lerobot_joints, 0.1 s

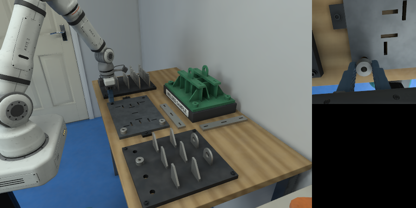R joints -44 26 121 0 33 36, 380 307 30, 0 0 -100, 14 -99 0, 27. Torso joints 484. Base. Camera 407 -709 527, 17 86 -48, 98 -22 -3
{"j1.pos": -43.8, "j2.pos": 25.9, "j3.pos": 121.0, "j4.pos": 0.1, "j5.pos": 32.8, "j6.pos": 35.9, "grip.pos": 25, "t1.pos": 483.9, "forward.pos": 0.0, "left.pos": 0.0, "turn_left.pos": 0.0}

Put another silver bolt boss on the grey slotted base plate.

{"j1.pos": -43.6, "j2.pos": 26.2, "j3.pos": 121.0, "j4.pos": 0.1, "j5.pos": 32.6, "j6.pos": 35.7, "grip.pos": 0, "t1.pos": 483.9, "forward.pos": 0.0, "left.pos": 0.0, "turn_left.pos": 0.0}
